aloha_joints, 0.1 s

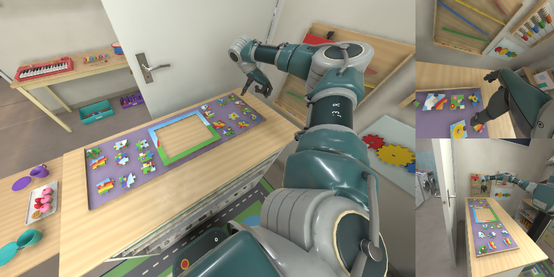R joints 113 60 -126 69 77 -104 127, 501 -550 143, -1 1 -100, -58 -81 0, 96, tips 15 -10 123, 24 101 125, 6 104 125, -10 40 66, -21 39 60. Torso joints 622. Base. Camera 117 -45 540, 53 -32 -78, -53 -85 0
[1.980, 1.055, -2.191, 1.199, 1.350, -1.820, 2.223, 1.00, 0.015, -0.010, 0.123, 0.024, 0.101, 0.125, 0.006, 0.104, 0.125, -0.010, 0.040, 0.066, -0.021, 0.039, 0.060, 0.622, 0.000, 0.000, 0.000]

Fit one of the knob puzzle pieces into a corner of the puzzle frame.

[1.894, 1.026, -2.178, 1.151, 1.360, -1.759, 2.237, 0.78, 0.015, 0.004, 0.124, 0.024, 0.090, 0.125, 0.006, 0.092, 0.125, -0.010, 0.040, 0.066, -0.021, 0.039, 0.060, 0.622, 0.000, 0.000, 0.000]
